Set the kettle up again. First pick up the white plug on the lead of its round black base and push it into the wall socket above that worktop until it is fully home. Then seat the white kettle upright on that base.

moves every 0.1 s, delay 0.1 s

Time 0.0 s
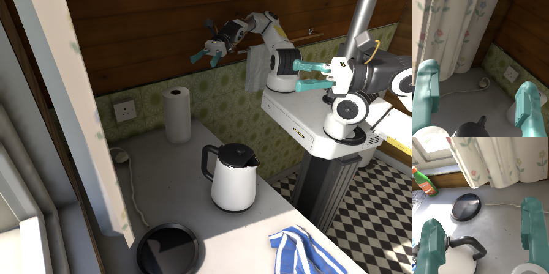C536 R498582469444529423421509561072e572576573 L549556383402507518518489598072e655607373

hold
R496500500500501499500
R489500499501504499500
R478501497502508497500
R467502494503512495497 L500499500
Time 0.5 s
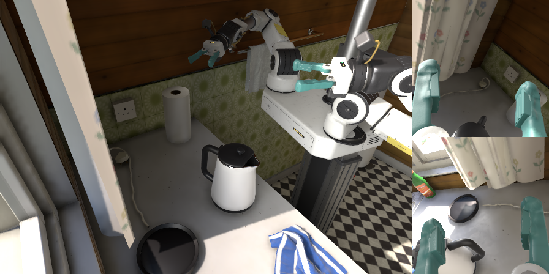C536 R495582469441530425423509564072e571573572 L549556383402507518518489598072e655607373

R458502493504515494500
R452503493505517493500
R449505493505519493500
R447508494505520493500
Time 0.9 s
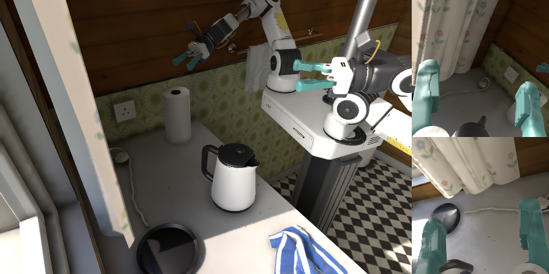C536 R478584466431540440439512578069e565553558 L549556383402507518517489598072e655607373

R448512494505520494500
R449516494505520494497
R450521494505519493500
R451526494505519493500
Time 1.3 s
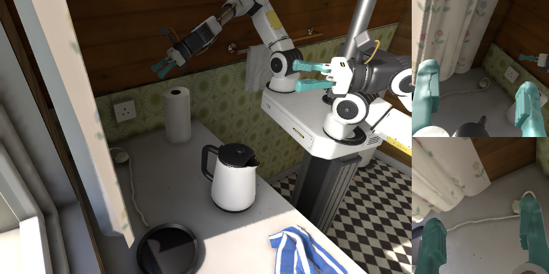C536 R457590463422551462462510592069e550547542 L548556383402507518517489598072e655607373

R453532494505518493500
R456537495504518494500
R459542495504516494500
R463544495504515495500
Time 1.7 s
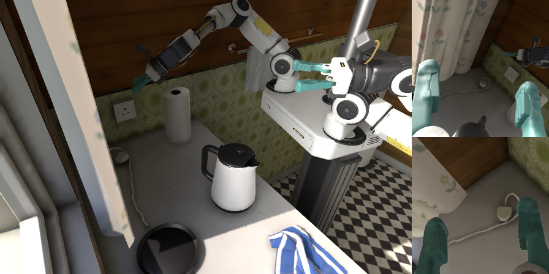C536 R437603460421560485486507599066e532554527 L548556383402507518517489598072e655607373

R467547496504514495500
R469550496504513496500
R473549497503511496500
R478546497503509497500
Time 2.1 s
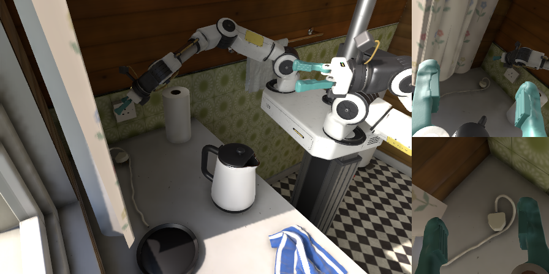C536 R423622458424565502505502600066e520570512 L548556383402507518517489598072e655607373

R485537499502507498500
R491527499501504499500
R496515501501502499500
R499507501
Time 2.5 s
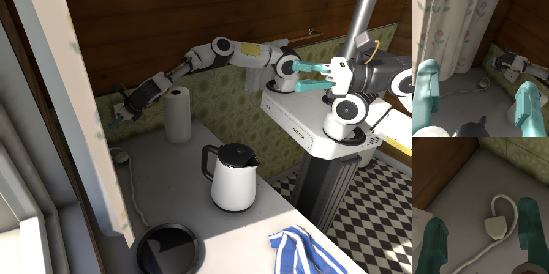C536 R417635456427568510513500599066e516583500 L548556383402507518517489598072e655607373

hold
hold
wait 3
R502499502
R502498502
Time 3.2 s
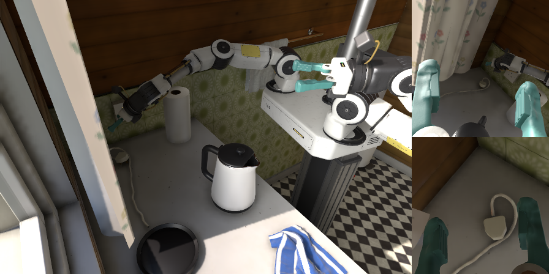C536 R417636457427568510513499599066e516585499 L548556383402507518518489598072e655607373

hold
hold
hold
R501501501 L501502502
R501507502e499511500 L501507502e500508500
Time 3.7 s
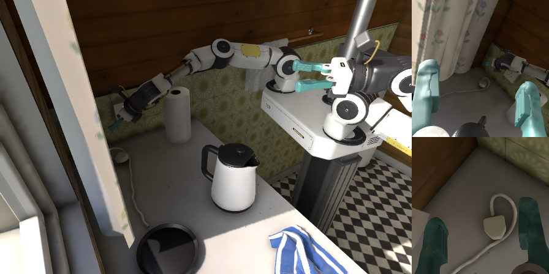C536 R417636457427568510513499599066e516585499 L548556383402507518518489598072e655607373

R501515502e500519501 L501515501e500515499
R501523501e500526500 L501522501e499523499
R500527501e500527499 L501527501e500527500
R501530501e499529499 L501530501e500530501
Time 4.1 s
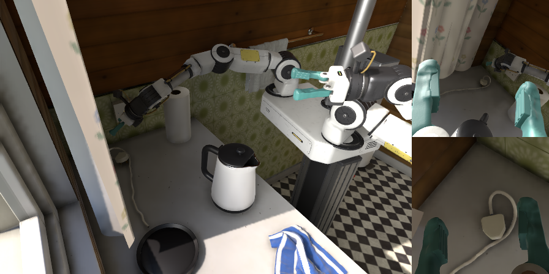C536 R417642457427568510513499599066e516591500 L548562383402507518518489598072e655613373

R501528501e500527499 L501527501e500528501
R501522501e500524499 L501522502e500523500
R501520501e500523499 L501521502e500521500
R501520501e500523500 L501521501e500522500
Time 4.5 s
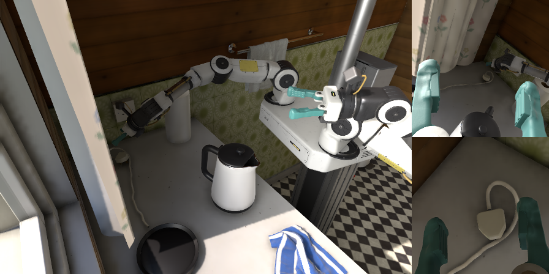C536 R417654457427568510513499599066e515602499 L548573383402507518518489598072e655624373

R501519501e500521499 L501519501e499520500
R501517502e500519499 L501517501e500518499
R501514501e501519500 L501514502e499515498
R501508501e500514500 L501508501
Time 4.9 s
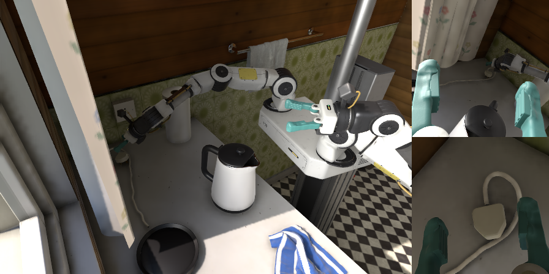C536 R417661457427568510513499599066e515610499 L548581383402507518518489598072e655632373

hold
hold
L501500502
hold
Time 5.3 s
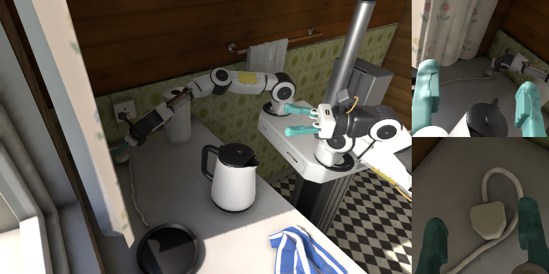C536 R417663457427568510513499599066e515613500 L548583383402507518518489598072e655635373

hold
R499506502499501501496
R497512503499501502492
R495519503499501502500
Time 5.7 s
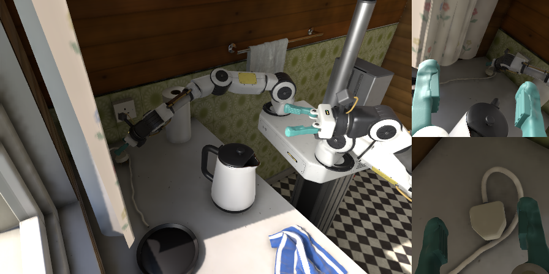C536 R417665457427567510514500599066e515614500 L548583383402507518518489598072e655635373

R494522502499500502500
R494523502499500502500
R495520502
R496517502
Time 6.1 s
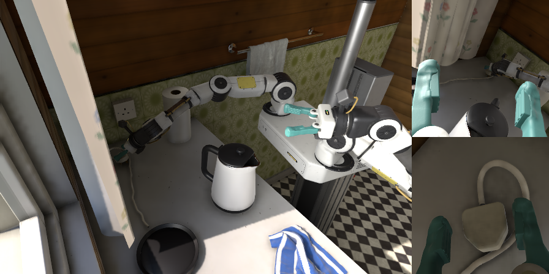C536 R414674458425566510515501599058e515620497 L548584383402507518518489598072e655635373

R497513501
R499507502
hold
hold
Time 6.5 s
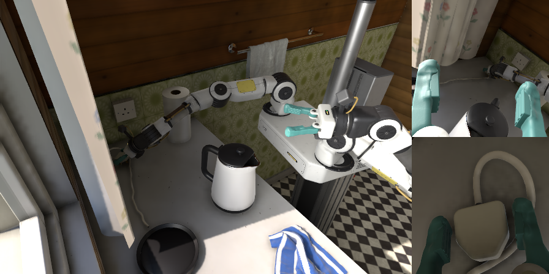C536 R413679458425566510515501599058e516625494 L548584383402507518518489598072e655635373

R501499501500500500460
R501499501500500500460
R501499501500500500460
R500499501500500500460
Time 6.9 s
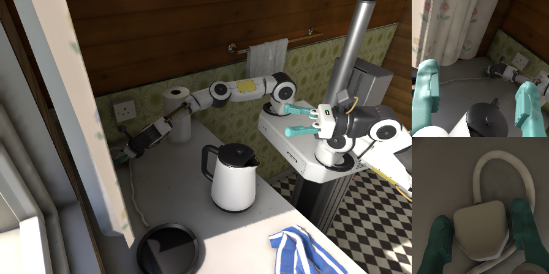C536 R413679458425566510515501599046e516625494 L548584383402507518518489598072e655635373

R500499501500500500490
R501499501500500500490
R501499501500500500490
hold
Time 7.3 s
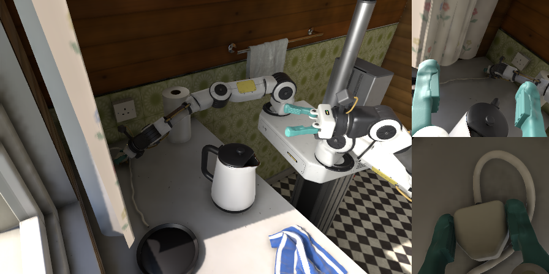C536 R413679458425566510515501599045e516625494 L548584383402507518518489598072e655635373

hold
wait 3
R503493501
R505486501
R508476501500499500500
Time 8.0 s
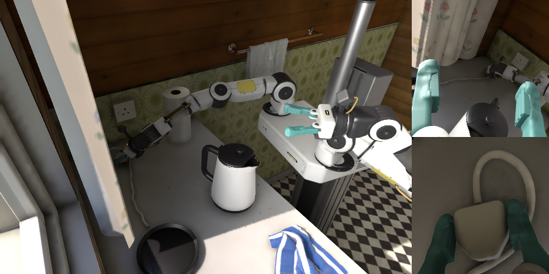C536 R413678458425566510514501599045e516625494 L548584383402507518518489598072e655635373

R513471500500498500500
R523473498500494500500
R535481497500491500500
R543491496500488500500
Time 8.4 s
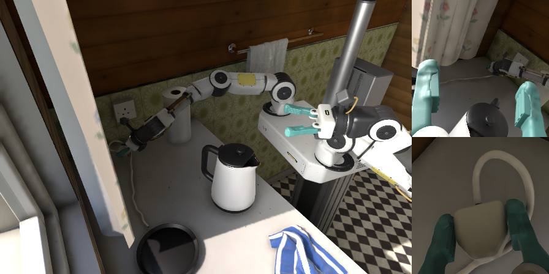C536 R418669457425565508511501599045e515613502 L548584383402507518518489598072e655635373

R546498496500488499500
R543506495500488499500
R539512495500489499500
R533518496500491499500
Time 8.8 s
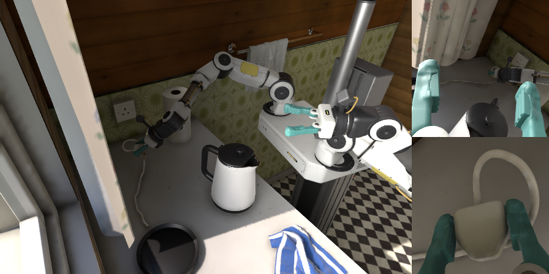C536 R435667455424565496495501600045e518601514 L548584383402507518518489598072e655635373

R526520497500493499500
R518518498500495500500
R512513499499496500500
R507506500
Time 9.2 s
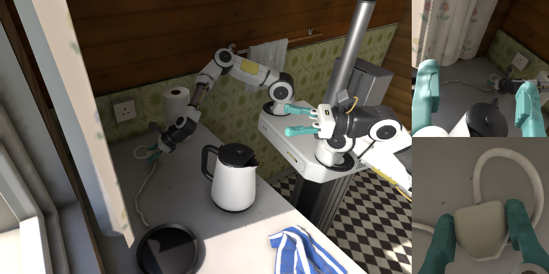C536 R445674454425565488485501599045e519600518 L548584383402507518518489598072e655635373

hold
hold
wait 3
R500499500
hold
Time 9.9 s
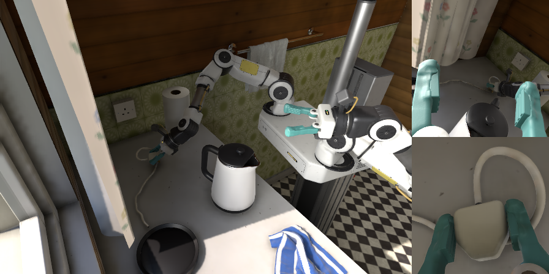C536 R447676454426565486483501599045e519600519 L548584383402507518518489598072e655635373

hold
hold
R501502501
R501505501
R501506500
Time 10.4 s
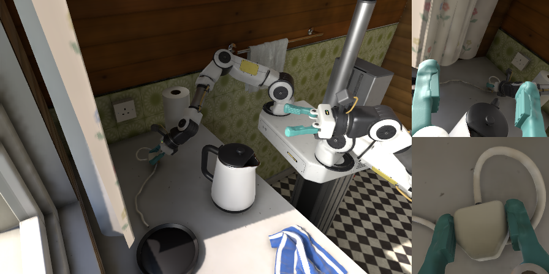C536 R447677454426565486483501599045e519601518 L548584383402507518518489598072e655635373

R501505500500500500520
hold
hold
hold
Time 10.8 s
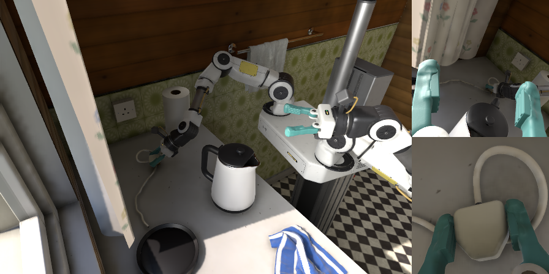C536 R447679453426565486483501599045e518602518 L548584383402507518518489598072e655635373

hold
hold
hold
R500499501501502500500
R501499501501505499500
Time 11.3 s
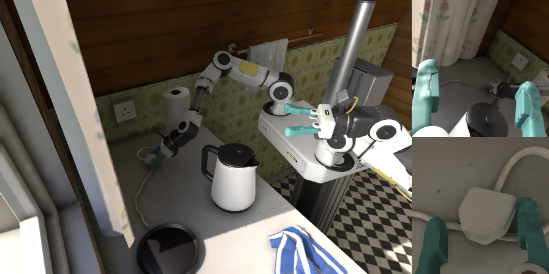C536 R447679453426565486483501599065e518602518 L548584383402507518518489598072e655635373

R501499501502509498500
R501499501502513498500
R501499501503516498500
R501499501503518497500
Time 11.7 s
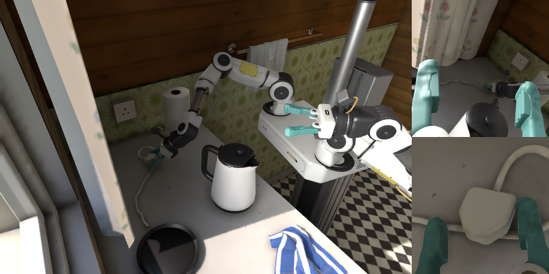C536 R447679454426567496494499600065e518603514 L548584383402507518518489598072e655635373

R502499501503518497500
R502499501503519497500
R502499501503519498500
R502499501503519498500
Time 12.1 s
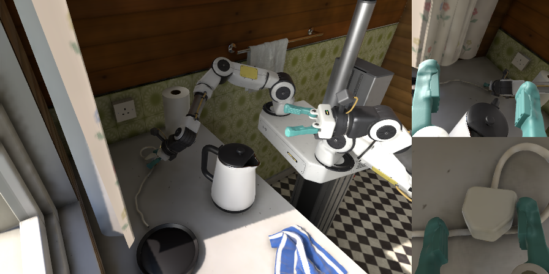C536 R447679454430570517519495598065e517605506 L548584383402507518517489598072e655635373

R503499502503517498500
R503499502502514498500
R502499502502510499500
R501499501501507499500
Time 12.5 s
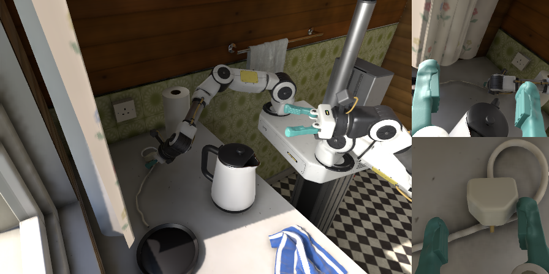C536 R448679454439571535541490591065e516610498 L548584383402507518517489598072e655635373

hold
hold
hold
R500500503499502499500
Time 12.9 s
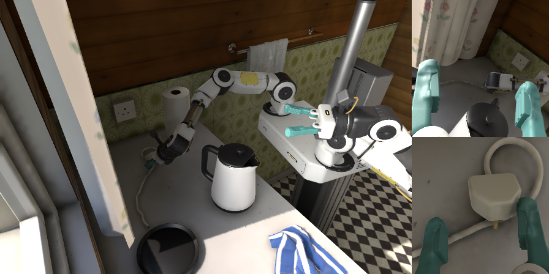C536 R448679454442571540547489588065e517611495 L548584383402507518518489598072e655635373

R500500504498504498500
R499500506496508496500
R499499508495510495500
R498500510493512494500
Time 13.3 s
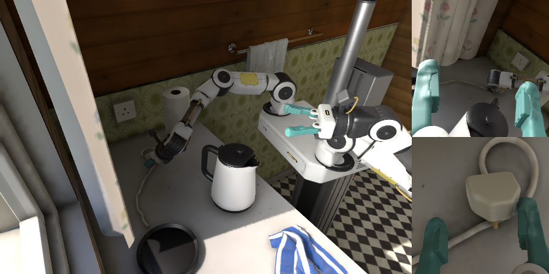C536 R447679455448575542553490584065e516612495 L548584383402507518518489598072e655635373

R497500511492514493497
R496500511492515492500
R495500510493515492500
R495501509493513493500
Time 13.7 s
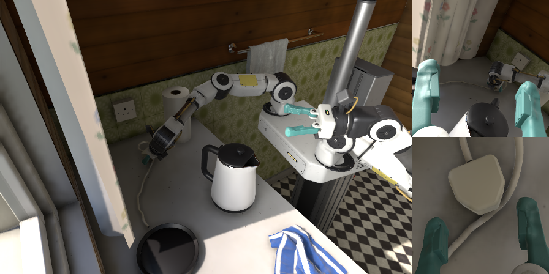C536 R446679459464583542567492573065e516615495 L548584383402507518518489598072e655635373

R495500508494511494496
R496499506495508496500
R498500505497506497500
hold
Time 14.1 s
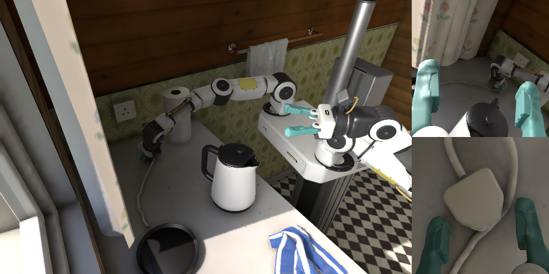C536 R444680462477589540577492564061e517620491 L548584383402507518518489598072e655635373

hold
hold
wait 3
R499498502502500502500
R498497504504500504500
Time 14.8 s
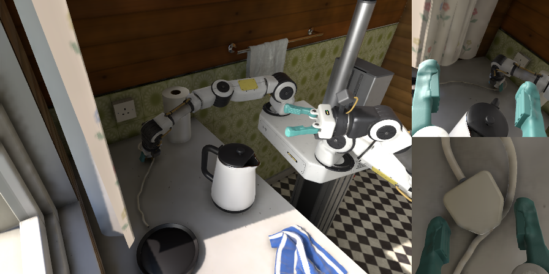C536 R444680462478589540578491562061e517621490 L548584383402507518518489598072e655635373

R496496507508500507500
R494495509511499509500
R494495509512499509500
R494495508511500509500
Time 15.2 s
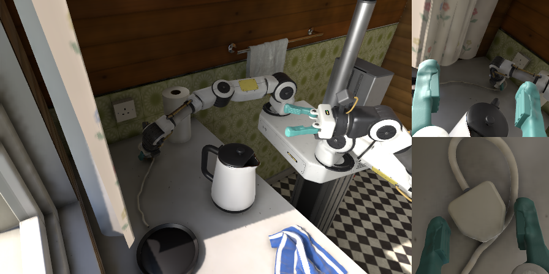C536 R442679464471583548578492562061e517621488 L548584383402507518518489598072e655635373

R496499507509500507500
R497503506506500505500
hold
R500501502 L501499502
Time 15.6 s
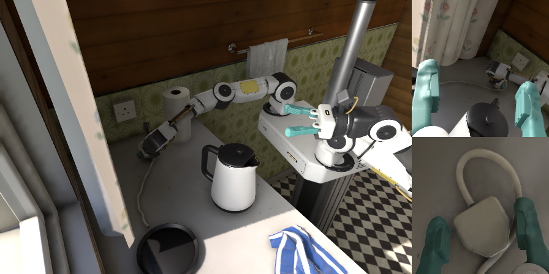C536 R440678466463573558579492561061e518622486 L548584383402507518518489598072e655635373

hold
R501499501500500500460
R501499501500500500460
R500500501500500500460
R500500502500500500460
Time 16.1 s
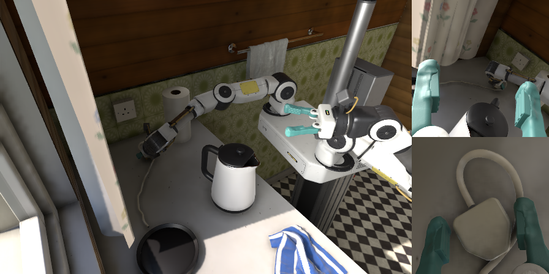C536 R439679466462572558579492561057e518623486 L548584383402507518518489598072e655635373

R501499502500500500490
R501499502500500500490
R501499501500500500490
hold
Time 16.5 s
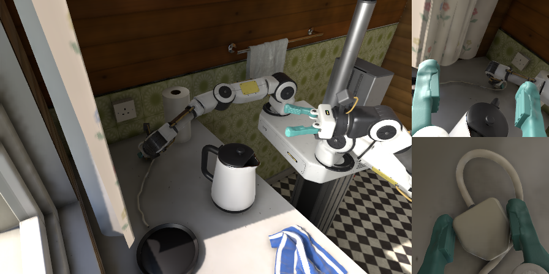C536 R439679467463572558579492561048e518623486 L548584383402507518518489598072e655635373

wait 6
R501499502
hold
hold
R501499502
